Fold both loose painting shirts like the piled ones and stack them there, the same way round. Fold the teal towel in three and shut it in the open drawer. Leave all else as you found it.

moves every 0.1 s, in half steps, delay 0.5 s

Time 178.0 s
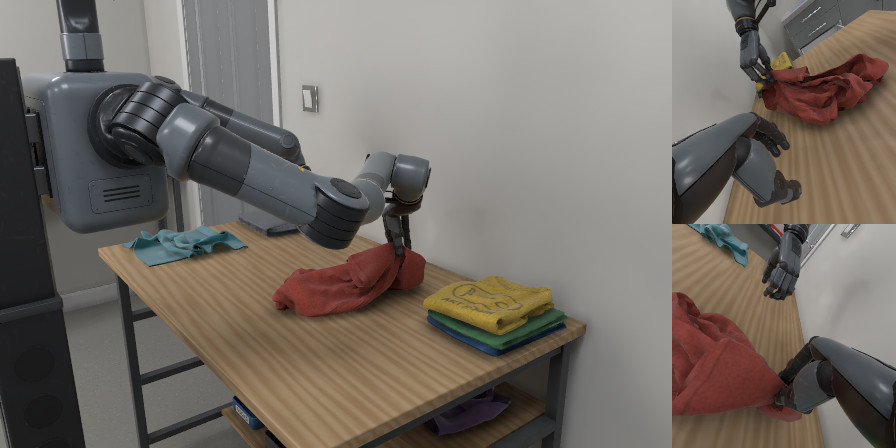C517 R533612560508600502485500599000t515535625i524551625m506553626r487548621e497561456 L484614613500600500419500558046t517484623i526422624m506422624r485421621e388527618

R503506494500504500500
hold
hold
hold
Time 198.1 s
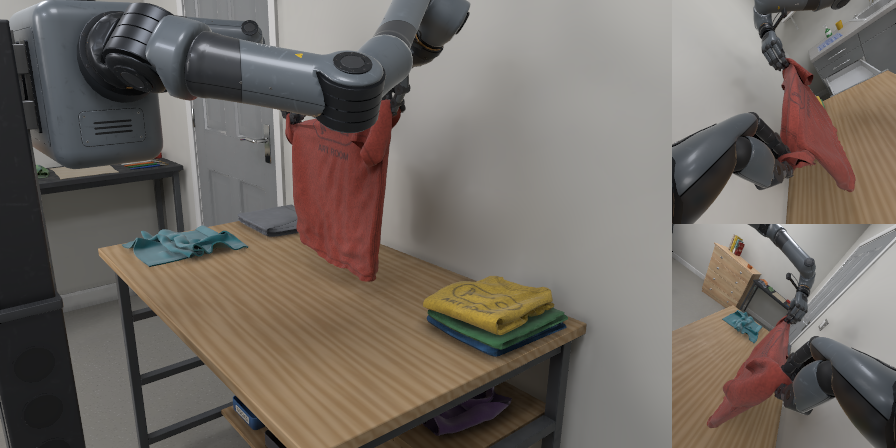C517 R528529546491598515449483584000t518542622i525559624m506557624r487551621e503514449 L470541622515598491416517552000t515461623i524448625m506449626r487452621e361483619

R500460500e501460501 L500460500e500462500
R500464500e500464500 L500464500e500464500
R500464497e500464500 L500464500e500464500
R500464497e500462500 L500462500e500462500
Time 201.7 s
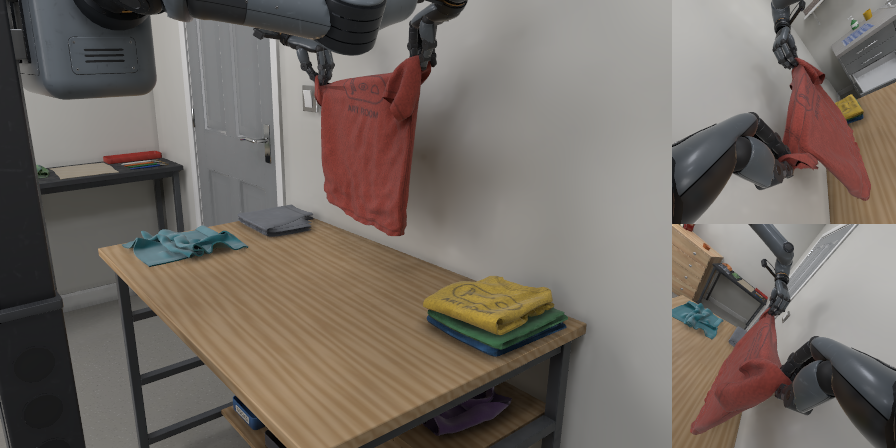C517 R546509563499597525469476592000t517542622i525559624m506557625r487551621e504489463 L489519639525597495414524544000t515461623i524448625m506449626r487452621e378465620

R523530522506512497500 L526526522503490494500
R522530518504512496500 L523530519503490494500
R514530514504512496500 L517530517503490494500
R509530508503512497500 L510530513503492497500
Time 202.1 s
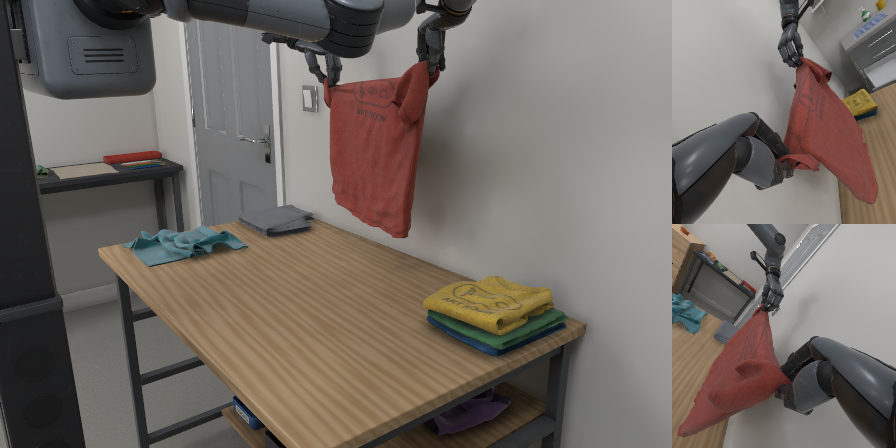C517 R551512567502596528476473593000t517542622i525559624m506557625r487551621e503490467 L494520644528596497413526541000t515461623i524449625m506449626r487452621e384468619

R501532501499504499500 L502530504501496501500e506506497
R494532497496494499500e499502504 L496530496502500504500e507502498
R488530492494488500500e500498503 L488530492502504507500
R483530486493486502500 L481534488500504508500
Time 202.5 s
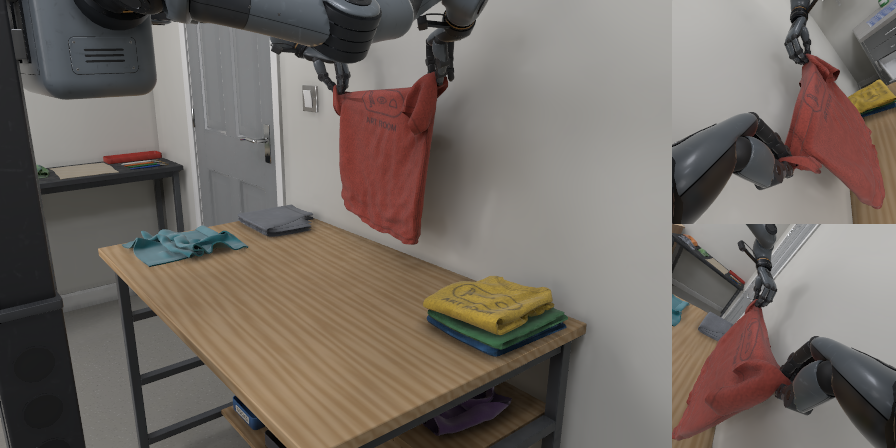C517 R557519573507595531484471594000t517542622i525559624m506557625r487551621e502492470 L501526650532595501411529535000t515461623i524448625m506449626r487452621e390472618

R477534484490486502500 L476534485500504508500
R476532482490484502500 L474532484502506507500
R474532481492482500500 L473532482500506508500
R474532481493480502500 L473532482500504508500
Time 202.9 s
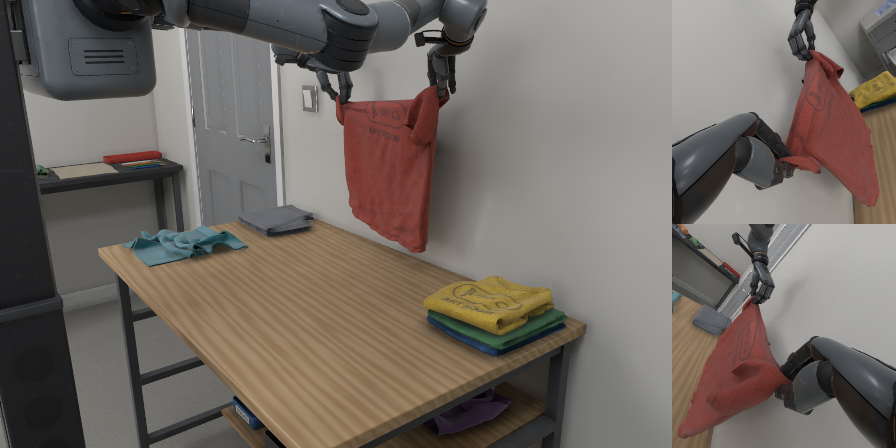C517 R558525574509595530488471595000t517542622i525559624m506557625r487551621e502495471 L502532651532595503410529532000t515461623i524448625m506449626r487452621e392475617

R473532479492476503500 L471532481500506508500
R471532478492472500500 L470532479499506507500
R470532477492470500500 L466532478497506509500e482500505
R465532475493470502500 L464532477497506509500e480494503
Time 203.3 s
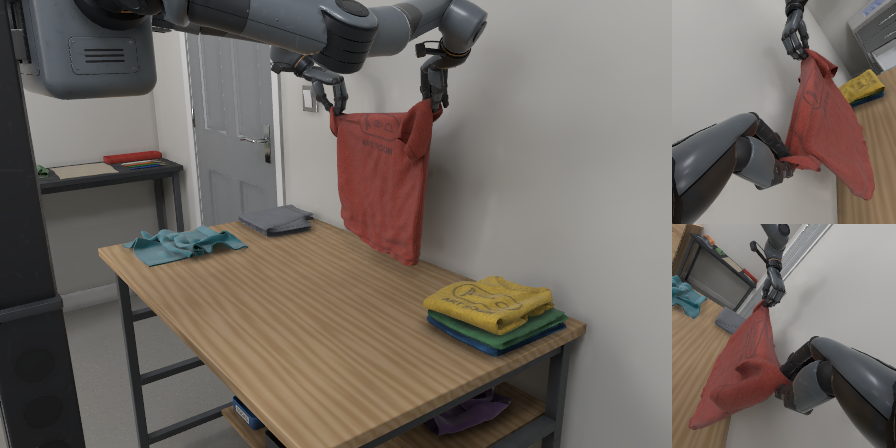C517 R553533571505597525476477594000t517542622i525559624m506557625r487551621e501496470 L497541648526597502410523536000t515461623i524448625m506449626r487452621e390476617

R463530475492472503500 L463530475497506506500e479496505
R463532473492472503500 L461530474497506506500
R463532473493472502500 L461530474499506507500
R465532472492474500500 L463530475499506507500
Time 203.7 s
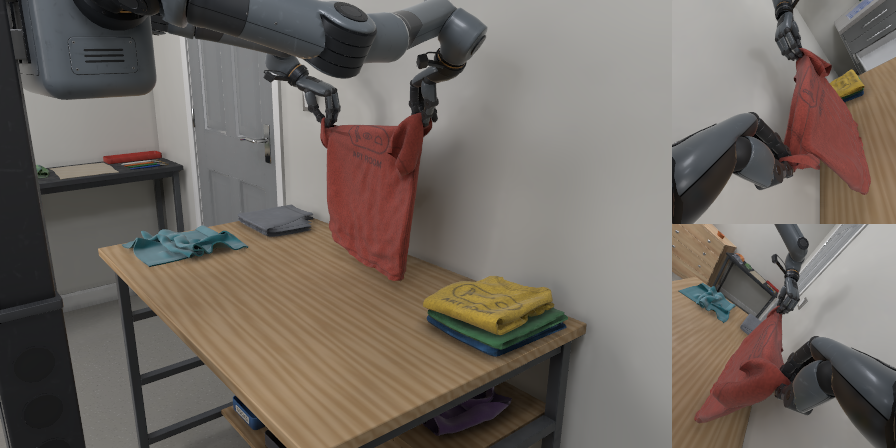C517 R547540566501598520460482590000t517542622i525559624m506557625r487551621e501498470 L491548644520598501410518540000t515461623i524449625m506449626r487452621e386477618

R467530474492474500500 L465530475499506507500
R467530477493474502500 L466528478499506507500
R468530478493474502500 L467528480499506507500
R470528477494472500500t505534480 L467528480500506506500
